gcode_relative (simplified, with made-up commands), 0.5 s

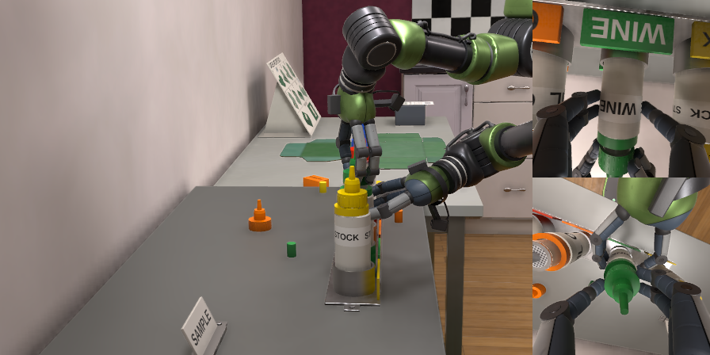R 443 8 170, -1 3 -100, -43 90 4, 41, tips 0 -29 145, 12 29 146, -12 29 146. L 436 10 102, 93 0 -38, 0 100 0, 51, tips 0 33 145, 12 -35 147, -12 -34 147. Base. Camera 394 1327 483, 15 -96 -23, -99 -14 -3

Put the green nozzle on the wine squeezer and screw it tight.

T1 G91 G1 X0.7 Y0.8 Z0.1 A0.3 B-0.1 C53.6 S50.7
T1 M100 (thumb) 0.0 -4.5 0.0
T1 M100 (index) 0.0 4.5 0.0
T1 M100 (middle) 0.0 3.0 0.0
T2 G91 G1 X0.2 Y0.0 Z0.4 A0.1 B0.0 C-7.3 S35.1
T2 M100 (thumb) 0.0 -3.6 -0.9
T2 M100 (index) 0.0 3.7 -0.7
T2 M100 (middle) 0.0 3.7 -0.7
